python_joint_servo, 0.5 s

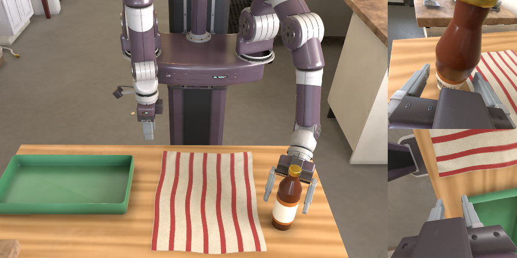R joints -10 17 32 130 -4 1 -75, 284 -149 978, -1 0 -100, 100 -1 -1, 39. L joints 23 26 82 56 126 50 -166, 531 240 941, 80 -33 -50, -39 -92 -1, 94. Torso joints 821. Base. Camera 1166 -6 1705, -78 0 -63, -1 100 1
right.servo_j([-0.174, 0.302, 0.562, 2.270, -0.071, 0.012, -1.315])
right.gripper.move(0.039)
left.servo_j([0.408, 0.457, 1.436, 0.974, 2.192, 0.876, -2.895])
left.gripper.move(0.094)
torso.move(0.821)
base.move(0.000, 0.000, 0.000)

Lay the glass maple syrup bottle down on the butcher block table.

right.servo_j([-0.174, 0.301, 0.565, 2.268, -0.073, 0.013, -1.313])
left.servo_j([0.383, 0.501, 1.418, 0.935, 2.211, 0.862, -2.888])
left.gripper.move(0.054)
